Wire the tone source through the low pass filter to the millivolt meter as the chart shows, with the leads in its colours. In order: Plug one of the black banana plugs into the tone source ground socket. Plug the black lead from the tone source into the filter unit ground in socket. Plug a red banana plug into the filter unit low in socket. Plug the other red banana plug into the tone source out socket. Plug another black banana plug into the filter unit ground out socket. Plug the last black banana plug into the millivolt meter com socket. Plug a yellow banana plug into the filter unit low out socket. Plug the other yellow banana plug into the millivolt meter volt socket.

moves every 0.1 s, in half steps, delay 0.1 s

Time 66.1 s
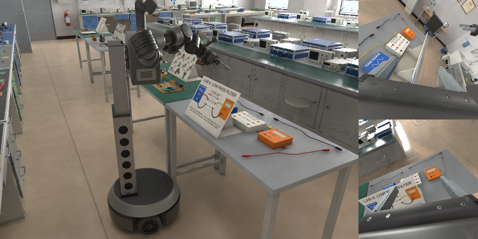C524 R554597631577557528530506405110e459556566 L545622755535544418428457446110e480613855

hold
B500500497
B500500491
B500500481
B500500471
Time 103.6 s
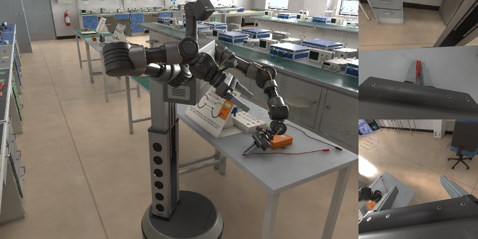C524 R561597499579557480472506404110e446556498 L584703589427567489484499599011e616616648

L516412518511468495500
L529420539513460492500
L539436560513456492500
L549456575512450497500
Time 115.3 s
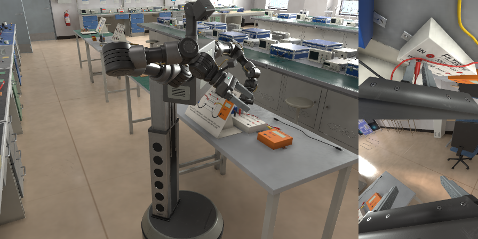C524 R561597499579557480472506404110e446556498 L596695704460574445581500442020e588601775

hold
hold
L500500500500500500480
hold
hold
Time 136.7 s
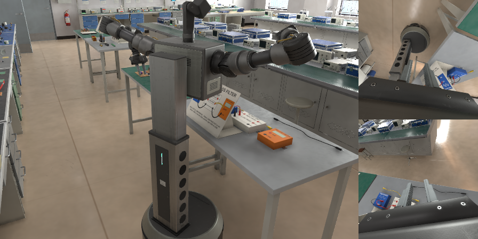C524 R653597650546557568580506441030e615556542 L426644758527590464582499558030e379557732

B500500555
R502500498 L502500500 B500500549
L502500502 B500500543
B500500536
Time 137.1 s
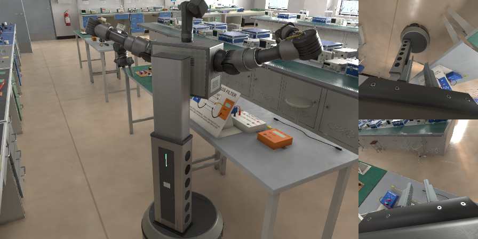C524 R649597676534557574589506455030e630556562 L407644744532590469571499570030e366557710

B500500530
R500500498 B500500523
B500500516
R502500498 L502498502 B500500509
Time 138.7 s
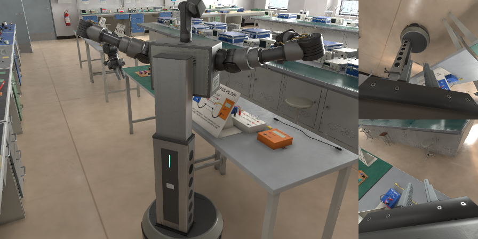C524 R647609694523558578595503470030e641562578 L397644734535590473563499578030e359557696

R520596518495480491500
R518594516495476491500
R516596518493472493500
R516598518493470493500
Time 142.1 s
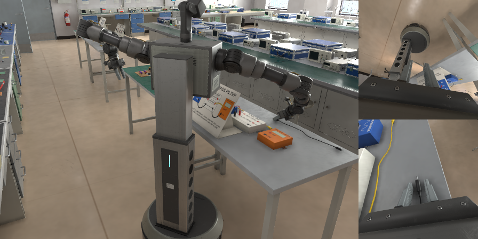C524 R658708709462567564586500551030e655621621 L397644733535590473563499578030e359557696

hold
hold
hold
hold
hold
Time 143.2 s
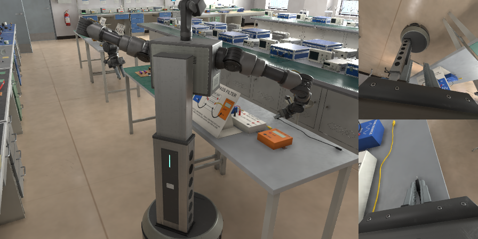C524 R659704709462567564586500551011e655617621 L397640734535590473563499578030e359554695

R500450500e502454498 L500450500e502454498
R500456500e500458498 L500456498e500458498
R500458500e500458500 L500458498e500458500
R500458500e500458500 L500460500e500458500
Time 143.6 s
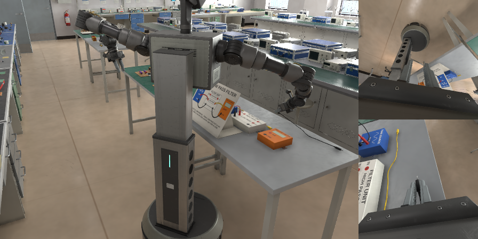C524 R658693709462567564586500551011e656608620 L397630733535590473563499578030e359544695

R500460500e500460500 L500460500e500460502
R500462500e500462500 L500462500e500462500
R500468500e498466502 L500468500e498466502
R500482500e497478506 L500482500e498476504
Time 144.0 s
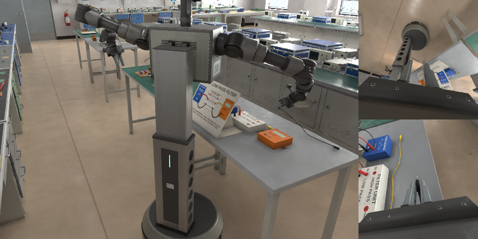C524 R658685709462567564586500551011e656599620 L397621733535590473563499578030e359535695

R500496500
hold
hold
hold
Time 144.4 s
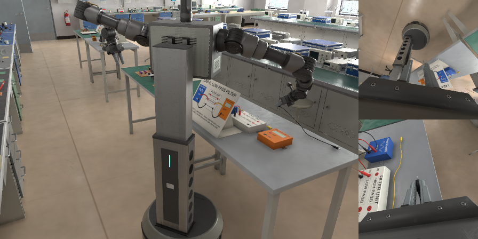C524 R658683709462567564586500551011e655596621 L397619734535590473563499578030e359532696

R496498497
R487496492
R474494483496504502500
R461492475489508507500
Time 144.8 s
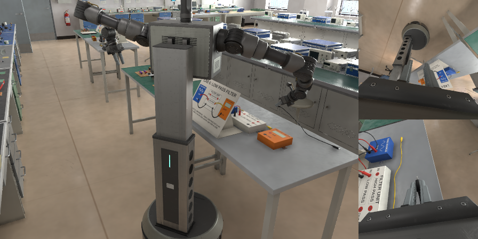C524 R657683708462567564586500551011e655596620 L397619733535590473563499578030e359532696

R445492464478516515500
R432490456466522522500
R432492454461526525500
R438492457457528525500
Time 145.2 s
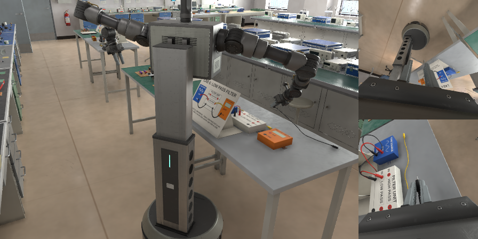C524 R646681701462572557590516540011e656591613 L397619733535590473563499578030e359532696

R443494461453530526500
R447494462451530524500
R449496464450528520500 L500500500
R449496464450526518500
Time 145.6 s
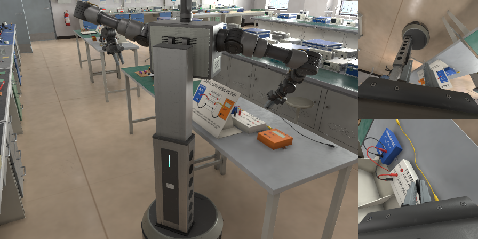C524 R634680692459582540591541509011e656588612 L397619733535590473563499578030e359532696

R452494466448526516500
R454494465447526514500
R454496465445526513500
R453496463445526511500
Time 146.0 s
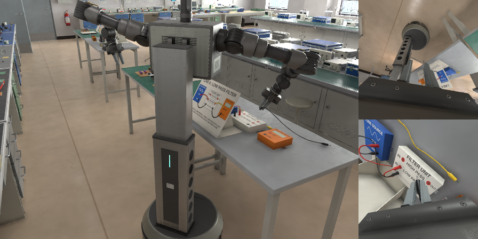C524 R623679684454587517583549474011e657590617 L397619733535590473563499578030e359532696

R453496463444526507500
R451498464444524505500e499510559
R447502464446524502500e502498564
R447506464445524499500e500496566
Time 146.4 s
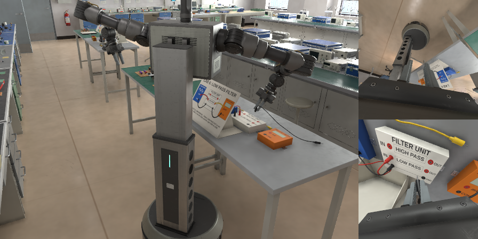C524 R613678676450586491573536441011e656594627 L397619733535590473563499578030e359532696

R454524465447524496500e492512569
R464542472451522496500e485524572
R482546482465516496500e485520558
R495538493481508496500e489510542
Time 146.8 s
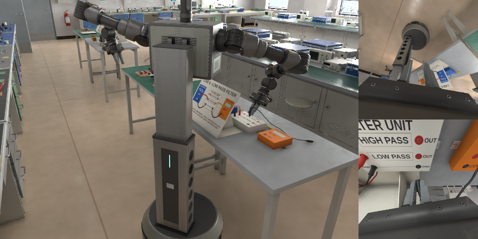C524 R603683669448579468560508421011e655596642 L397619733535590473563499578030e359532696

R500526498494504499500e495502525
R500514500e498502514
R500504500e500498504
hold
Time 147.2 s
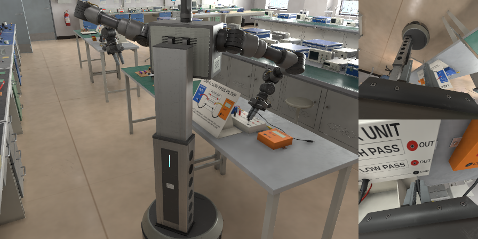C524 R603689668447577463557500418011e653597648 L397619734535590473563499578030e359532696

R500500500
hold
hold
L500500500
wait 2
R500504500496500500500
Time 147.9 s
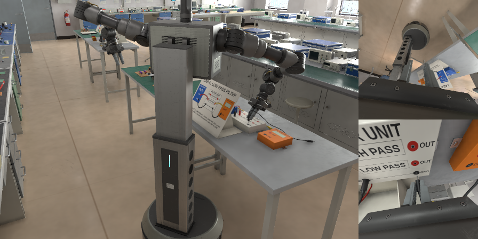C524 R603689668447577464557500418011e653597648 L397619733535590473563499578030e359532696

R500508500494500503500
R500512500
R500512500
R500510500
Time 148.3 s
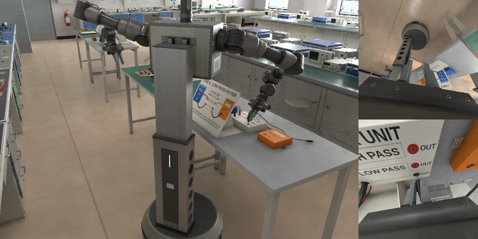C524 R603691668446575462557499418011e652598650 L397619734535590473563499578030e359532696

R500510500
R500514500
R500518500
R502518500
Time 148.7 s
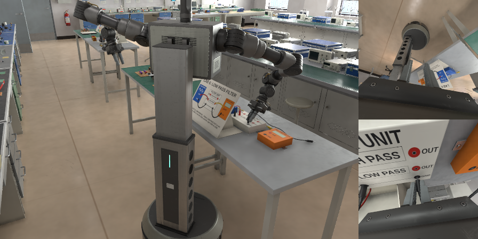C524 R603693668446575462557499418011e652600651 L397619733535590473563499578030e359532696

R502518500
R502518500
R502518500
hold
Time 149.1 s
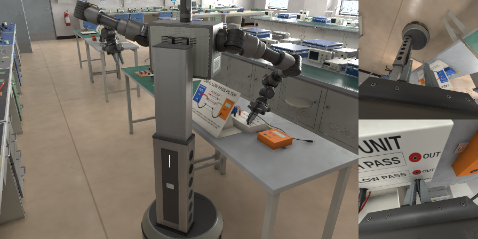C524 R603695668446575461557499418011e651601652 L397619733535590473563499578030e359532696

hold
hold
R500506500 L502498500
R500500500
R502498500 L502498502
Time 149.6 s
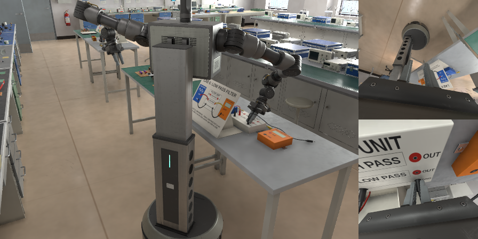C524 R603695668446575461557499418011e651601652 L397619733535590473563499578030e359532696

hold
L500500500
hold
R502498500500500500510
hold
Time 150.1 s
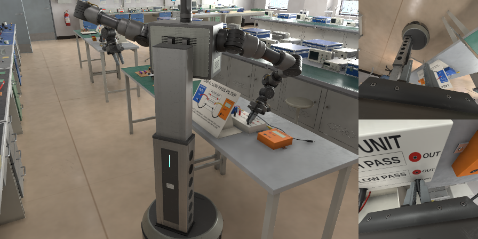C524 R603695668446575462557499418011e651601651 L397619734535590473563499578030e359532696

hold
hold
hold
R502496502
R507488505
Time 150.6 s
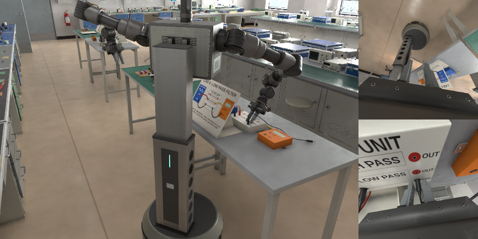C524 R603695668446575462557499418021e651601651 L397619733535590473563499578030e359532696

R517478510500502496500
R532468512497504490509
R557462501493506477500e518448502
R581462486491508461500e524428497
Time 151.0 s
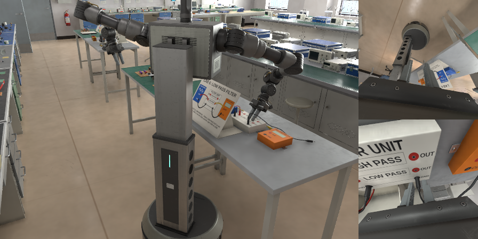C524 R607691670448577462556497417021e653597651 L397619734535590473563499578030e359532696

R593470471492512451500e523430489
R590482459494512446500e518444480
R587488453495514442500e513464474
R585492453499514440500e510478469
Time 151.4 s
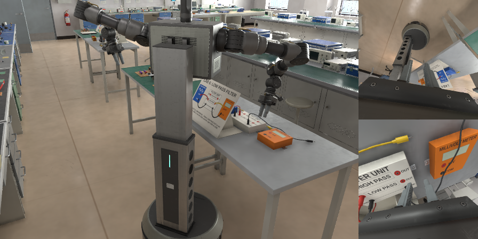C524 R625684665473588461544475414030e657583648 L397619734535590473563499578030e359532696

R581492456501514439500e507482477
R578492458505514439500e505480489
R576492459507514441500e503490490
R576492459509516442500e502500486
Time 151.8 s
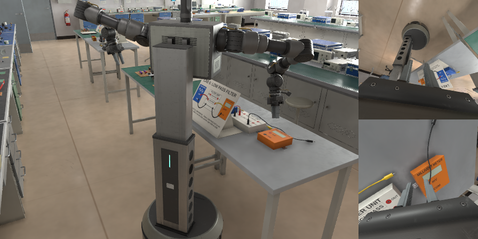C524 R642682655509592462520461410030e659578643 L397619733535590473563499578030e359532696

R579494454513516444500e502504480
R583494452517516444500
R587494449520516445500
R586496447520516451500
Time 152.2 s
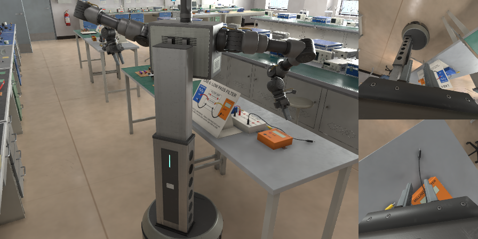C524 R659681646541585468493468406030e660579638 L397619734535590473563499578030e359532696

R588504445521516457500
R586514445522516463500e496514432
R569532455518512470500e493526442
R550550466515510476500e492536465
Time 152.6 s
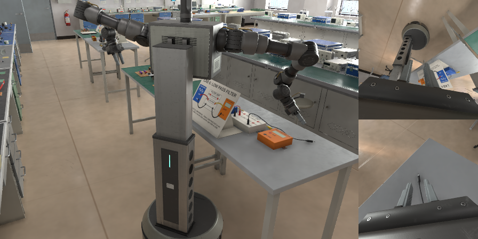C524 R677682635563573473474488404030e660581627 L397619734535589473563499578030e359532696

R526550483510506485500e493534493
R509542495505502493500e495526507
R500526502502500498500e497516510
R498516500e497512504
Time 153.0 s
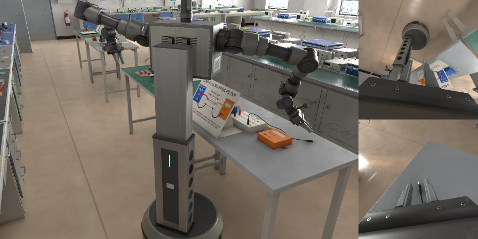C524 R684691630570567475468499405030e658588624 L397619733535590473563499578030e359532696

R498508498
hold
hold
hold
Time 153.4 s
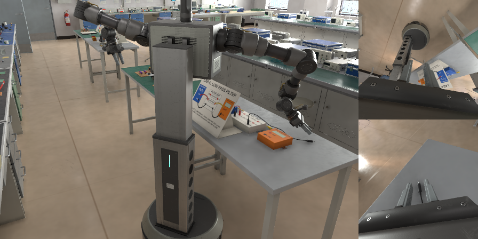C524 R684693630571566476468499405030e658589625 L397619733535590473563499578030e359532696

hold
hold
R502510500
R506522499502500500500
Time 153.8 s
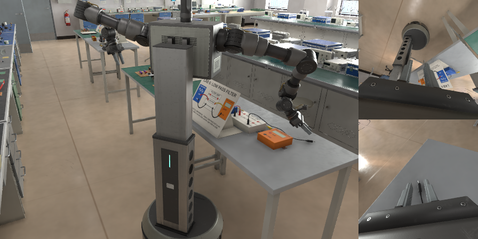C524 R684693630570567476468499405030e658589624 L397619734535590473563499578030e359532696

R510538501
R514548502
R512550501500502500500e489536511
R508540501
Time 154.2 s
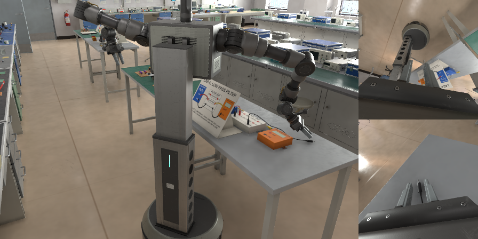C524 R686701630571567476468500405030e656594627 L397619733535590473563499578030e359532696

R502526500
R500514500
hold
hold
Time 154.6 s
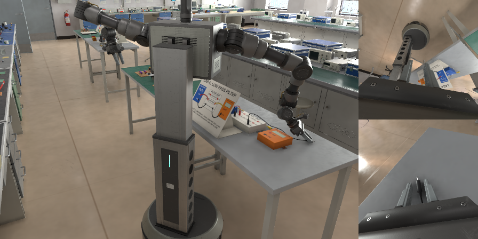C524 R687707630570567475467500406030e655599629 L397619733535590473563499578030e359532696

hold
R500500500502500500470
hold
hold
R500500500
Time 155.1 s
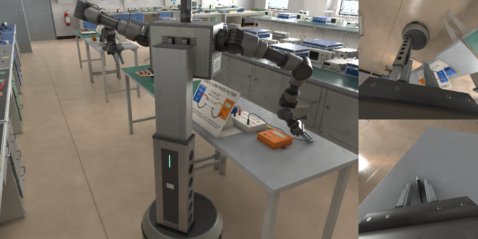C524 R687707630570567476467501406030e655598629 L397619734535590473563499578030e359532696

hold
hold
hold
hold
hold
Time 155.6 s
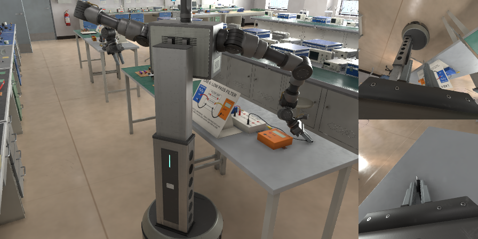C524 R687708630570567476467501406012e655598629 L397619734535590473563499578030e359532696

hold
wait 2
R500494500
R500486500498500500500
R496470500497498504500
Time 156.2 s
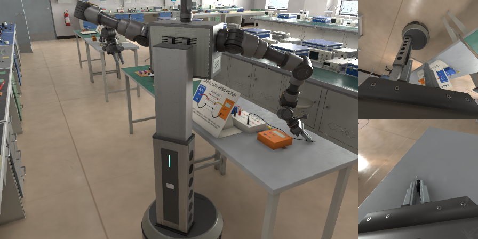C524 R687707630570567476467501406011e655598629 L397619734535590473563499578030e359532696

R490454499493496509500
R466446500486492518500
R440444501477488527500
R424452503472484538500
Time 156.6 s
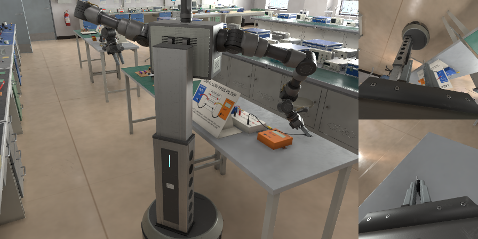C524 R682697631565572474472490404011e657591624 L397619733535590473563499578030e359532696

R416462502471482546500
R414470502472482554500
R420476502477482557500
R424480501481484559500
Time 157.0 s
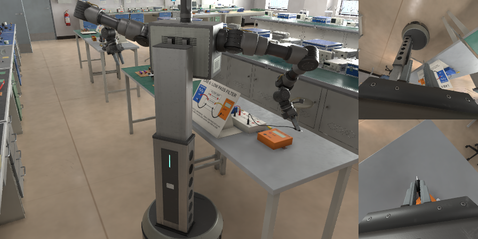C524 R664689631542584466493466406011e659585622 L397619734535590473563499578030e359532696

R424480501485484560500e503474494
R426482501489484562500
R426482505492484563500
R426482505496486563500
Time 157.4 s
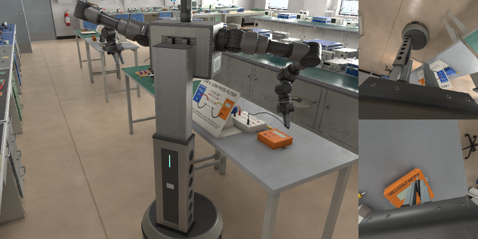C524 R648685631507592460522460411011e659579620 L397619733535590473563499578030e359532696

R426480505500486564500
R420482506504486564500
R416488506508486564500
R420508508511488559500
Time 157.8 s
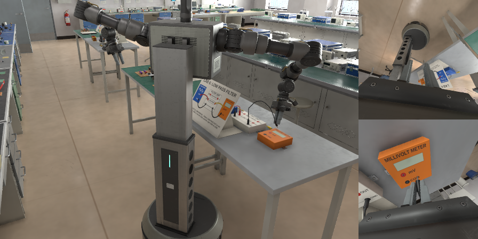C524 R632681633471587459547476415011e659578618 L397619733535590473563499578030e359532696

R432530508512490551500
R460540505508492535500
R484538502506496519500
R498526500503498508500
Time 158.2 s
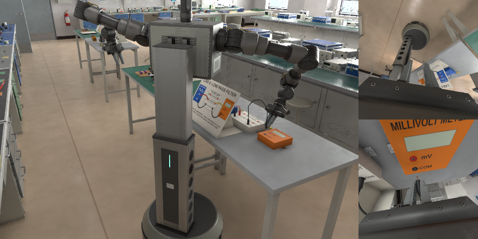C524 R621686634447576462557498418011e659584622 L397619734535590473563499578030e359532696

R500516498
hold
hold
hold
